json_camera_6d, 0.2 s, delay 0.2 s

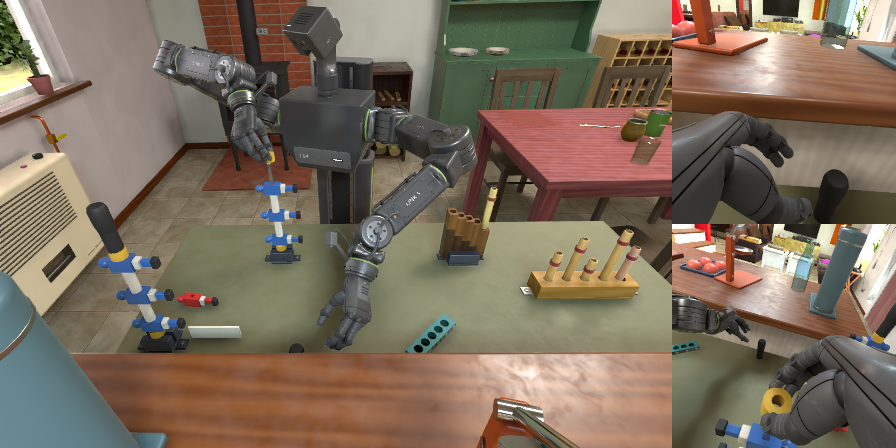R -156 -158 803, 46 78 43, -18 55 -81, 19, tips 13 21 105, 21 52 106, 5 54 105, -9 36 47, -19 35 43. L -18 198 650, -64 74 23, -34 -54 77, 40, tips 13 -13 105, 20 -66 105, 6 -65 106, -8 -34 56, -18 -33 50. Base. Camera 643, -3 -82 -58
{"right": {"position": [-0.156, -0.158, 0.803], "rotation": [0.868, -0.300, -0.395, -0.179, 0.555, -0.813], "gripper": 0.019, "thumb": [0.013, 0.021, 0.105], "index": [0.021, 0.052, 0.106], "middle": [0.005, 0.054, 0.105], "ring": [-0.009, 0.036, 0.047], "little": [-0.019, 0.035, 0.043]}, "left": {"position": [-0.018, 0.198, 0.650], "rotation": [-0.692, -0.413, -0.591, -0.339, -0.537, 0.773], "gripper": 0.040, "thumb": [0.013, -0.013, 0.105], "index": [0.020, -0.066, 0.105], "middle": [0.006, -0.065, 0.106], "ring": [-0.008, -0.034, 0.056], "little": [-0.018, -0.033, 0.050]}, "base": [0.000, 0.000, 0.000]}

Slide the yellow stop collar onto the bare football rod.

{"right": {"position": [-0.157, -0.148, 0.810], "rotation": [0.868, -0.300, -0.396, -0.180, 0.555, -0.813], "gripper": 0.004, "thumb": [0.014, 0.031, 0.103], "index": [0.020, 0.046, 0.104], "middle": [0.005, 0.051, 0.104], "ring": [-0.009, 0.036, 0.047], "little": [-0.018, 0.035, 0.043]}, "left": {"position": [-0.017, 0.198, 0.650], "rotation": [-0.692, -0.413, -0.591, -0.339, -0.537, 0.772], "gripper": 0.040, "thumb": [0.013, -0.014, 0.105], "index": [0.020, -0.066, 0.105], "middle": [0.006, -0.065, 0.106], "ring": [-0.008, -0.034, 0.056], "little": [-0.018, -0.033, 0.049]}, "base": [0.000, 0.000, 0.000]}
